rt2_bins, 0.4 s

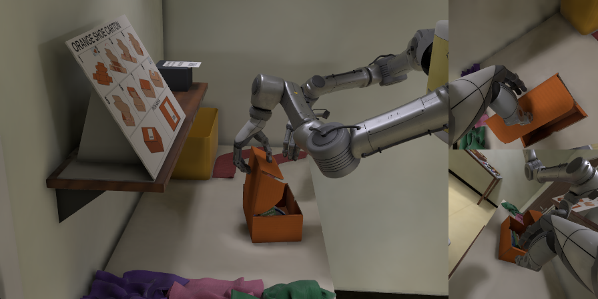R 447 -332 156, 20 30 -93, 21 92 34, 24, tips 15 30 134, 24 71 135, 6 71 135, -11 71 131. L 579 -150 203, -40 -4 -91, -91 -9 40, 52, tips 13 -17 134, 24 -84 135, 7 -85 135, -11 -85 131. Base. Camera 673 1338 803, 0 -94 -35, -100 -1 1

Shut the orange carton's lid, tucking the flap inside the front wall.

0 125 101 142 148 144 86 195 128 128 128 128 128 128 128 128 128 128 128 128 128 128 128 128 128 128 135 128 128 128 128 128 128 128 128 128 128 128 128 128 128 128
